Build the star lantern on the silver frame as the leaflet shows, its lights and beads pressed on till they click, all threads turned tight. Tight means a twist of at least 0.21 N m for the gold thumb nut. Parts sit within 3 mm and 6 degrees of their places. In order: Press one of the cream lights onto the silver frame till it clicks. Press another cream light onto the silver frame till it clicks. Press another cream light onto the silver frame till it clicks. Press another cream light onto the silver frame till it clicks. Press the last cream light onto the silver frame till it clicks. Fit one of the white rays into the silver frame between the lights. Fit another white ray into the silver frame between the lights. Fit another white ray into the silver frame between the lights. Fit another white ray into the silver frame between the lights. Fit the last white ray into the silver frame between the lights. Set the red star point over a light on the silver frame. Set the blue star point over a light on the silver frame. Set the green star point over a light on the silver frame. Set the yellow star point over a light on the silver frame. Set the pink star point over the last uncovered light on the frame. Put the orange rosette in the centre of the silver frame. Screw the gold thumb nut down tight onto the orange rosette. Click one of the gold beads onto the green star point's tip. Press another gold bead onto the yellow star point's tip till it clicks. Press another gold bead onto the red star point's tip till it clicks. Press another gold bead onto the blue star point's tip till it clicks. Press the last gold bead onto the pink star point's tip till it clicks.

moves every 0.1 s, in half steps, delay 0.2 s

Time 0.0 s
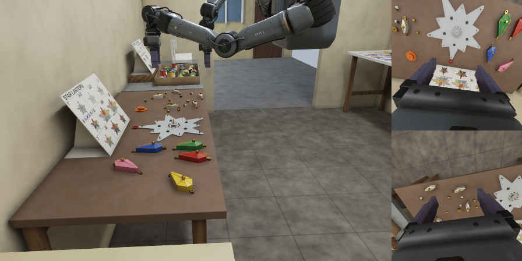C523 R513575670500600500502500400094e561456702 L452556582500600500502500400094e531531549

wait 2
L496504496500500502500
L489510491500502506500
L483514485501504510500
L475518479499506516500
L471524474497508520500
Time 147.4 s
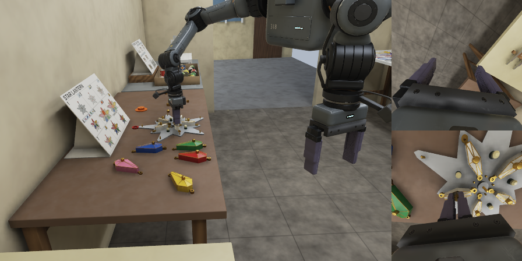C523 R472624568500600500470500595011e500510620 L568576382500600500407500463094e631469374

R500508500
R500504500
hold
hold
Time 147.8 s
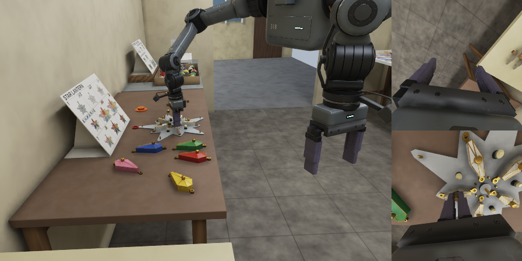C523 R472626568500600500470500595011e500511620 L568576382500600500407500463094e631469374

R500502500500500500517
hold
hold
hold
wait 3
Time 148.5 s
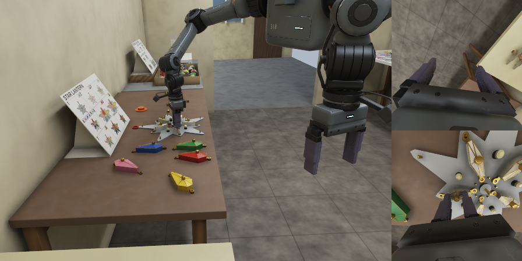C523 R472626568500600500470500595028e500511620 L568576382500600500407500463094e631469374

hold
R500486500
R502470498500502500500
R503452485500512500500
R511444468500528500500
R521458435500552500500
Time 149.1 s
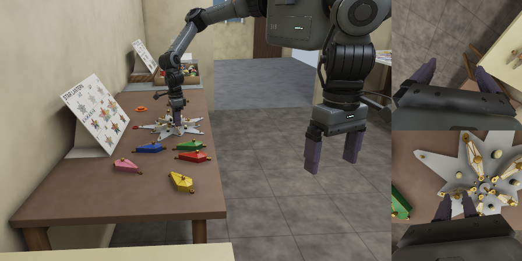C523 R473622567500600500472500596028e501509621 L568576382500600500407500463094e631469374

R533478409500576498500
R538492392500588498500e459526432
R539500387500594500500e457528418
R541502385500596500500
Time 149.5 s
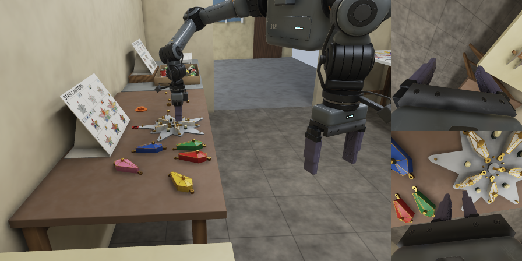C523 R478613551500600500518500598028e495512612 L568576381500600500407500463094e631469374

R541500387500598500500
R539500387500598500500
R539502387500596498500e472514389
R539506389500592498500e470486379
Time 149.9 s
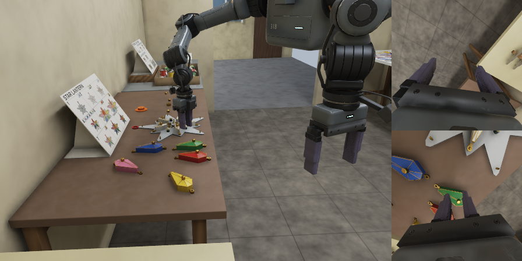C523 R487614526500600500579500561028e488520591 L568576382500600500407500463094e631469374

R533512399500586500500e482488385
R526518426500564500500e498508419
R519520456500540500500e506520452
R509514480500520500500e503510481
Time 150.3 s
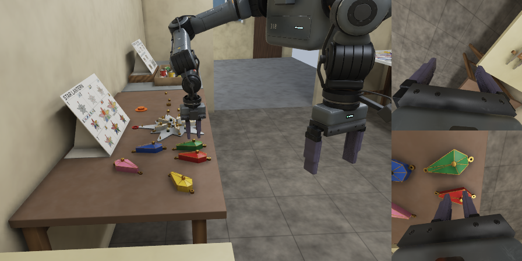C523 R494615505500600500600500505028e484518571 L568576381500600500407500463094e631469374

Re501504496
hold
hold
hold
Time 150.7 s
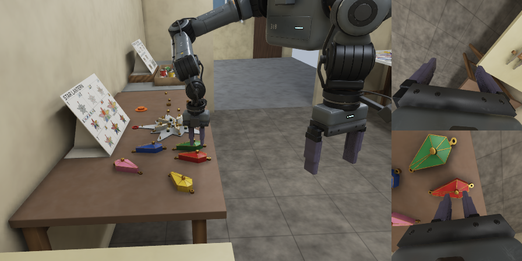C523 R497618498500600500599500486028e485521565 L568576382500600500407500463094e631469374

hold
hold
R500508500
R500516498
R500528498
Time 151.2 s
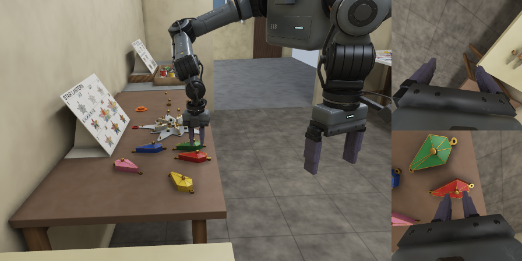C523 R497619499500600500599500486028e485521565 L568576382500600500407500463094e631469374

R498536498
R500532500
R500522500
hold
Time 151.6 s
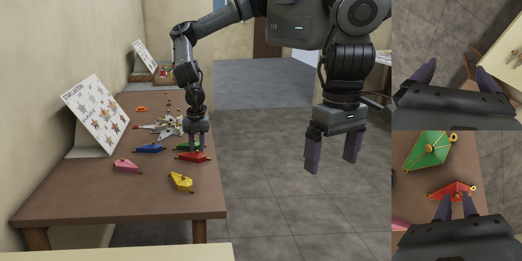C523 R497626498500600500599500486028e486525564 L568576381500600500407500463094e631469374

hold
R500500500500500500471
hold
hold
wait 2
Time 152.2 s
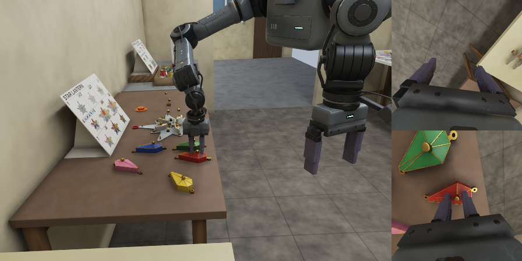C523 R496627498500600500599500486028e486526563 L568576382500600500407500463094e631469374

hold
hold
hold
hold
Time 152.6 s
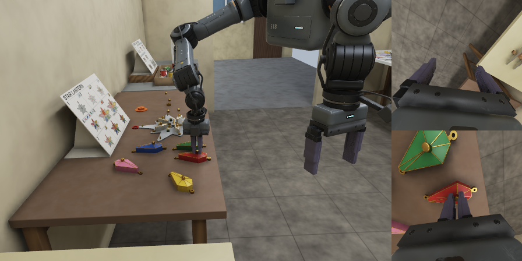C523 R497627498500600500599500486011e486526563 L568576382500600500407500463094e631469374

hold
R500486500
R500470500
R498446500
R499430504e481448507
R491434518e478434514
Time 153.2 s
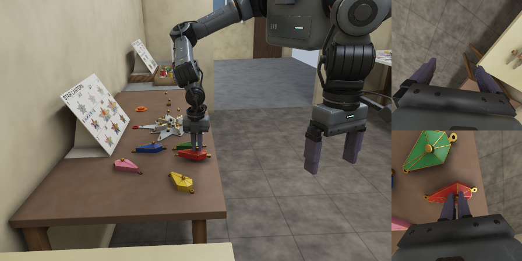C523 R497620498500600500599500486011e485523565 L568576381500600500407500463094e631469374

R480448536500498500500e489460539
R466470563
R455488587500496500500
R444498599500496500500
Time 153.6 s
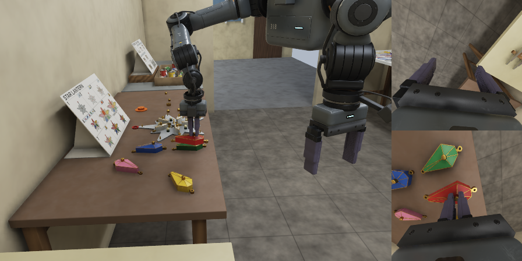C523 R492608506500600500599500487011e482513574 L568576381500600500407500463094e631469374

R443500604500496500500
R443500604500496500500
R443500604502496500500e525476583
R441500604502496500500e527476574
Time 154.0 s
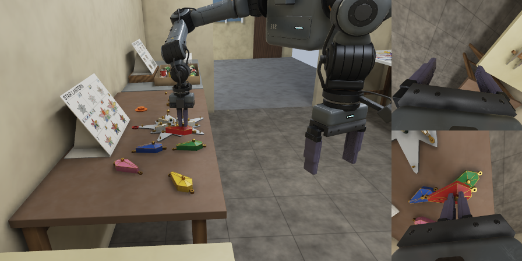C523 R481608526500600500599500490011e485510591 L568576382500600500407500463094e631469374

R441500604500494500500e531478570
R444502605
R443500604500496502500
R443500602500496502500
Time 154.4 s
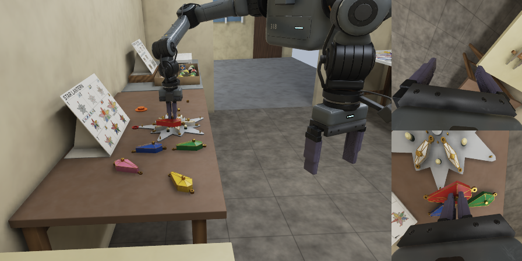C523 R467608553500600500600500494011e493505612 L568576382500600500407500463094e631469374

R443502604500496500500
R446514599500496500500
R451524590500496500500
R463526565e500500500
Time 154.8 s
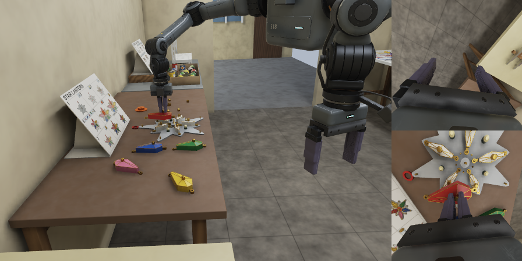C523 R454610575500600500600500497011e499503620 L568576382500600500407500463094e631469374

R477522541500498502500
R489512518
hold
hold
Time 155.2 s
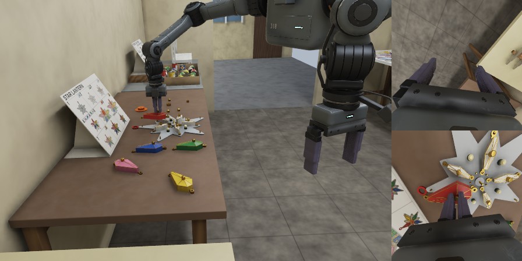C523 R449614586500600500600500499011e499504621 L568576381500600500407500463094e631469374

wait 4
R500502498
R500508498500498500500
R500518498
R500526500
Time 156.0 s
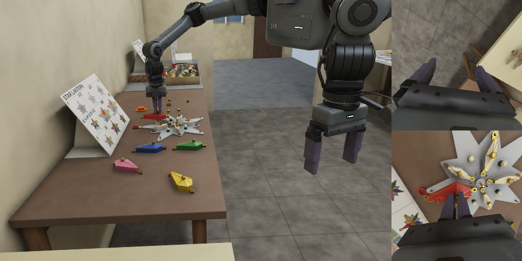C523 R449614586500600500600500499011e499504621 L568576382500600500407500463094e631469374

R500524500
R500520500
R500520500
R500520500
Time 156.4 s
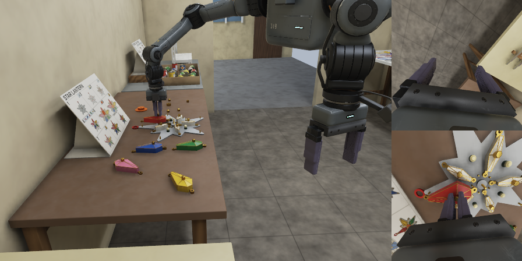C523 R448620585500600500600500500011e498506619 L568576382500600500407500463094e631469374

R500518500
R500518500
R500512500
R500508500
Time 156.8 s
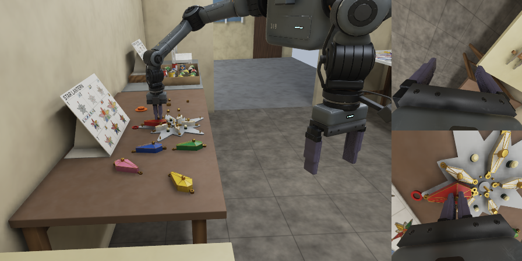C523 R449623585500600500600500500011e498508617 L568576382500600500407500463094e631469374

hold
hold
R500502500500500500517
hold
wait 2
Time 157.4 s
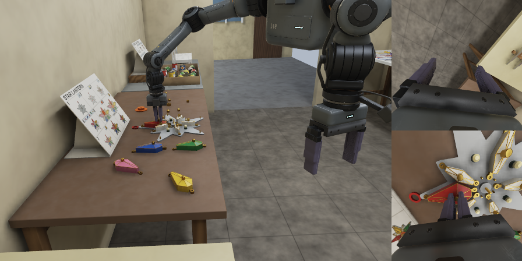C523 R448625585500600500600500500011e497509617 L568576382500600500407500463094e631469374

R500500500
hold
hold
hold
R500486500
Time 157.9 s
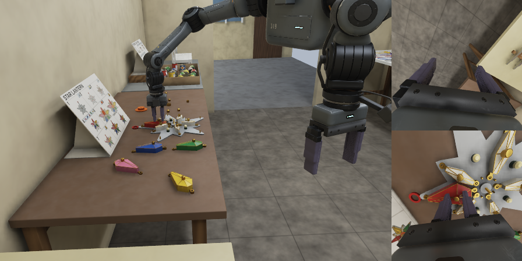C523 R448625585500600500600500500028e497509617 L568576382500600500407500463094e631469374

R500468498
R499452484
R502448463500498500500
R503464426500494498500
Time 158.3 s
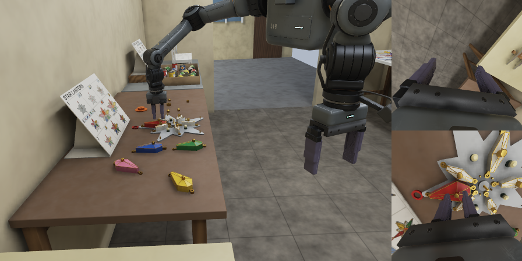C523 R448619584500600500600500500028e498506618 L568576382500600500407500463094e631469374

R502484396500492498500e465502449
R503496380502492500500e458504432
R504500375502490500500e458506422
R506500373500490500500
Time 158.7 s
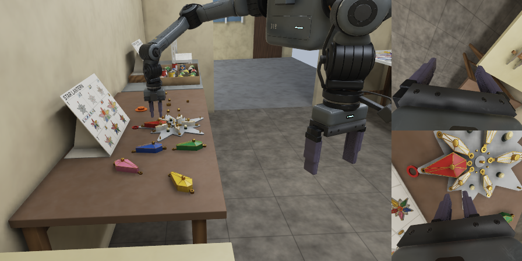C523 R449614567500600500600500504028e494506613 L568576381500600500407500463094e631469374

R504500373500490500500
R503506380500492500500
R504510386500492500500
R503516416500494500500
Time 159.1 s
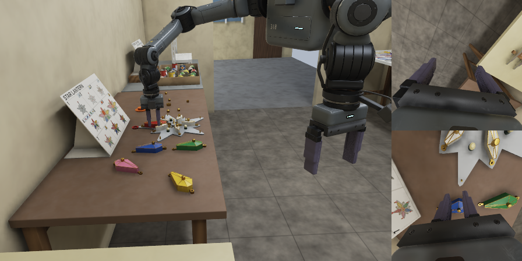C523 R450614538500600500599500512028e485508595 L568576382500600500407500463094e631469374

R503520447500496500500
R500514478
hold
hold
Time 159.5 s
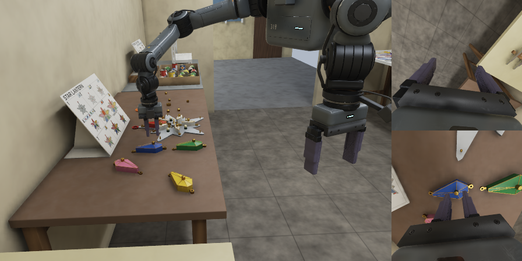C523 R451618522500600501599500515028e482513577 L568576381500600500407500463094e631469374

hold
hold
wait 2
R500506498
R499516496
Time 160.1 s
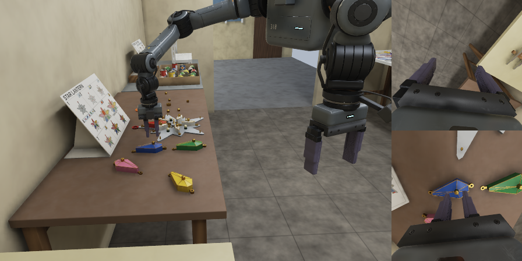C523 R450618522500600500599500515028e482513577 L568576382500600500407500463094e631469374

R500530498
R500538500
R500532500
R500520500
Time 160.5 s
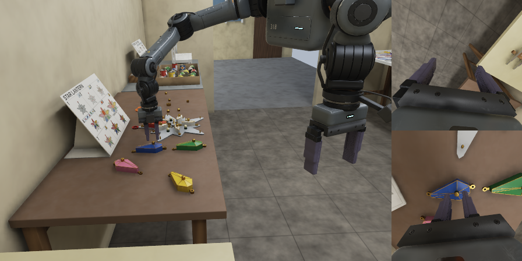C523 R450624522500600500599500515028e483516575 L568576381500600500407500463094e631469374

R500510500
hold
hold
R500498500500500500471
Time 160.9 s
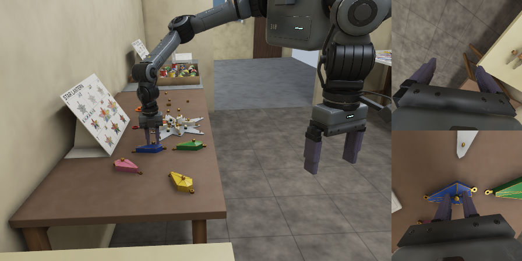C523 R450627521500600500599500516028e484518574 L568576382500600500407500463094e631469374

hold
R500500500
hold
hold
hold
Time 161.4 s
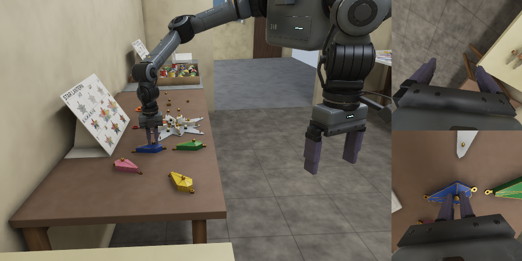C523 R450627521500600500599500516012e484518574 L568576382500600500407500463094e631469374

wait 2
R500486500e496484503
R500468502500498500500
R501442504500494500500
R506426509500488500500
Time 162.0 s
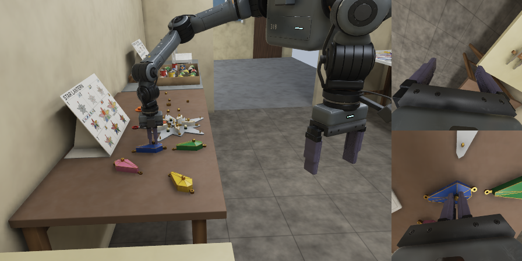C523 R451626522500600500599500515011e483516574 L568576381500600500407500463094e631469374

R515434528500464500500
R529456550500438498500
R542480566500418498500
R545494573500406500500e517468574
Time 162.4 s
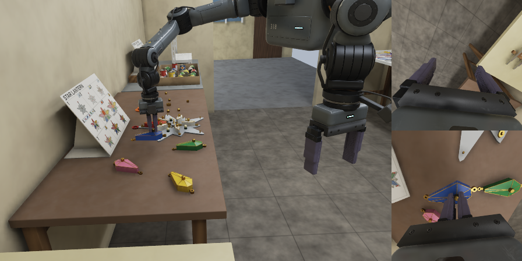C523 R452612524499600500595501530011e482508582 L568576381500600500407500463094e631469374

R546500577500402500500e521470571
R546500577500402500500e527478572
R549502579500400500500e531480570
R549500579500400500500
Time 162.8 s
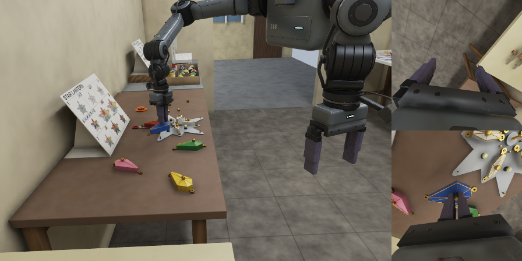C523 R462609540500600500555500584011e486501598 L568576381500600500407500463094e631469374

R546500577502402500500
R546502575500402500500e549498572
R544510574500404500500e553508568
R543518572502410500500e551510560
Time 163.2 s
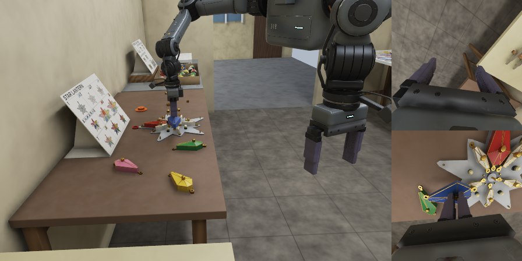C523 R472609558500600500481500598011e494497614 L568576382500600500407500463094e631469374

R531522551500432500500e540514540
R520522531500458500500
R509514515500480500500
R501504506500494500500
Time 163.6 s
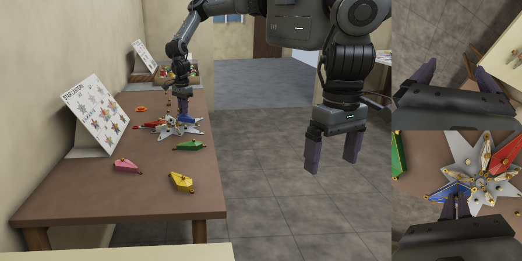C523 R482613573500600500424500564011e505499628 L568576382500600500407500463094e631469374

hold
hold
hold
hold
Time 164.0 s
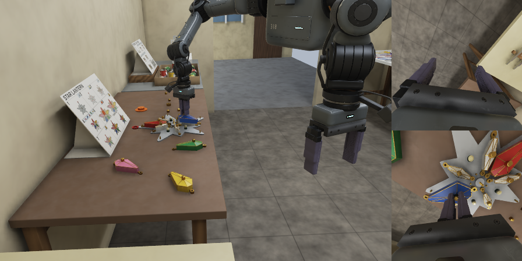C523 R482614574500600500420500560011e506500628 L568576382500600500407500463094e631469374

hold
R502502498
R502506500500498500500
R502516500
R500526500
R500526500
R500522500
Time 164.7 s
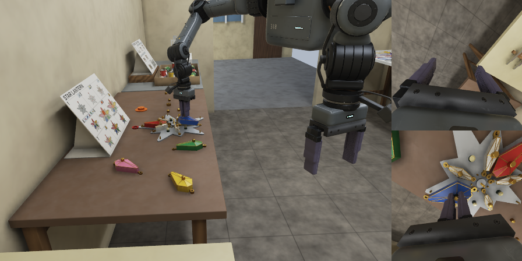C523 R482618574500600500420500559011e505501627 L568576382500600500407500463094e631469374

R500520500
R500518500
R500518500
R500518500
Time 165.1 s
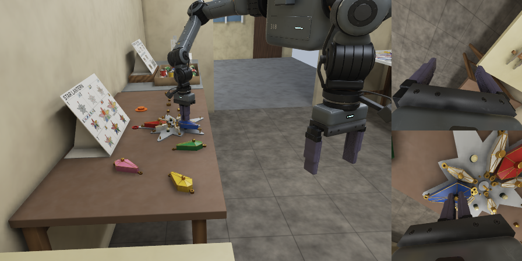C523 R482622574500600500420500559011e504502626 L568576382500600500407500463094e631469374

R500512500
R500506500
R500504500
hold
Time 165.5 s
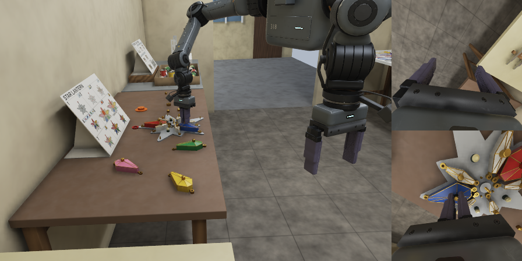C523 R482625574500600500420500559011e503504625 L568576382500600500407500463094e631469374

hold
R500500500500500500517
hold
hold
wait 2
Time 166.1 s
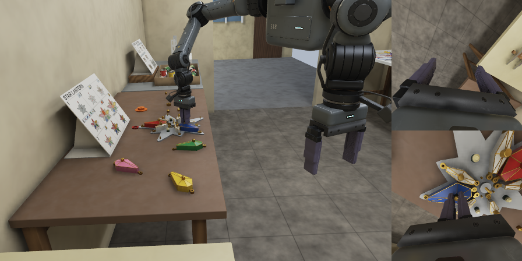C523 R482625574500600500419500559012e503504625 L568576382500600500407500463094e631469374

hold
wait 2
R500486500
R501470496
R503456481500492500500
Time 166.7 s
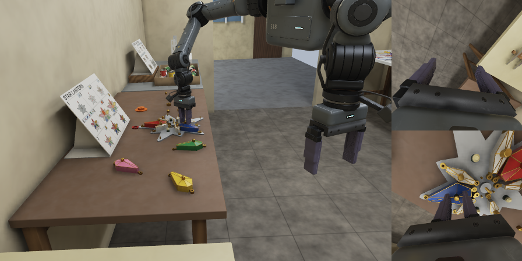C523 R483625574500600500419500559028e503504625 L568576381500600500407500463094e631469374

R507452460500482500500
R515468426500466500500
R522488395500452500500e440504423
R527500377500446500500e429506399
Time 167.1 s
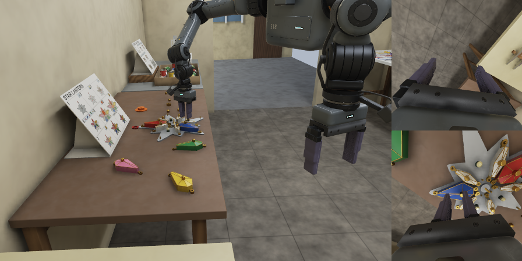C523 R484615568499600500414500551028e503501625 L568576382500600500407500463094e631469374

R527500375500444500500
R525502380502444498500
R525506388500448498500
R519512415500462500500
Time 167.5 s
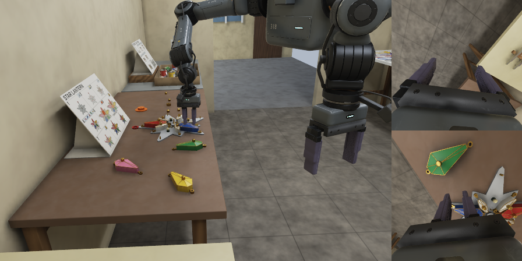C523 R490615538500600500400500506028e486504598 L568576382500600500407500463094e631469374

R513516447500476500500
R506512475498488500500
hold
R500500502500500500500
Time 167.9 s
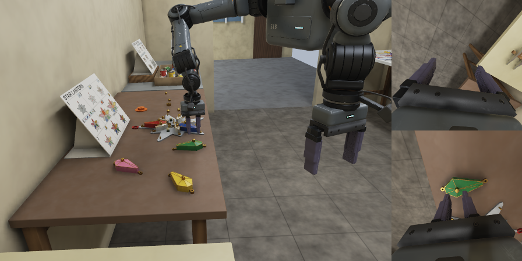C523 R493618524500600500401500485028e483507585 L568576381500600500407500463094e631469374

hold
hold
hold
hold
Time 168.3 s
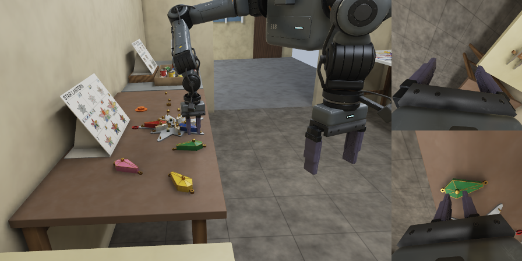C523 R493618524500600500401500485028e483507585 L568576382500600500407500463094e631469374

R498508500
R496518501
R498530500
R500536498
R500532500
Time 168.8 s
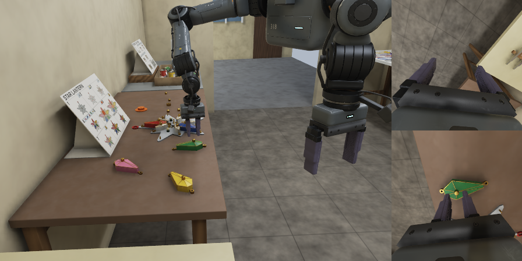C523 R493622525500600500401500485028e483509584 L568576382500600500407500463094e631469374

R500522500
hold
R500502500
R500500502500500500471
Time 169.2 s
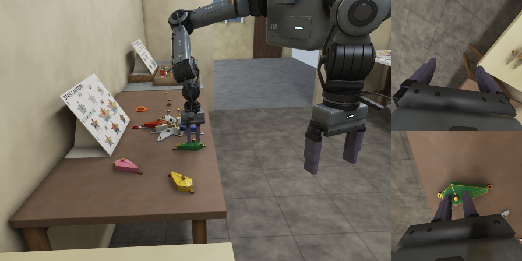C523 R493627524500600500401500485028e483512583 L568576381500600500407500463094e631469374

hold
R500500500
hold
hold
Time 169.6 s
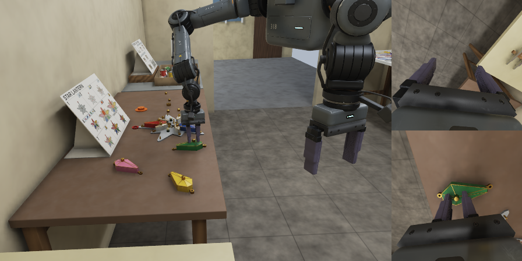C523 R493627525500600500401500485012e483512583 L568576382500600500407500463094e631469374

hold
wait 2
R500486500
R500468502
R498444511500510500500e497464519
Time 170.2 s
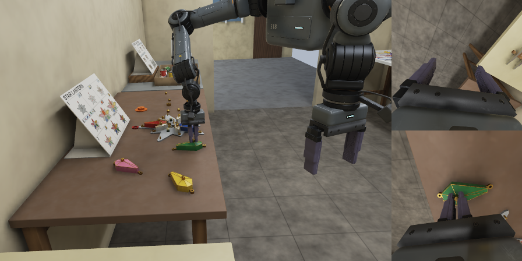C523 R493626524500600500401500484011e483511583 L568576381500600500407500463094e631469374

R496426521500524500500e500454536
R492430546500548500500e511460563
R490448569500572500500e523470585
R490472583500588498500
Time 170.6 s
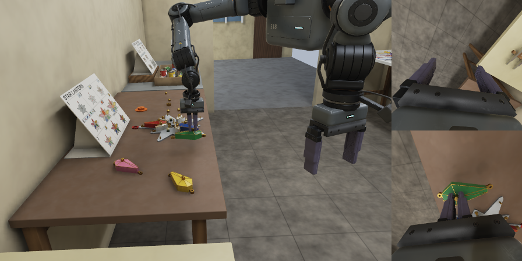C523 R492613528500600499400500498011e483505588 L568576381500600500407500463094e631469374

R489490587502594498500
R487498588502596500500
R487500590500596500500
R487500590500596500500
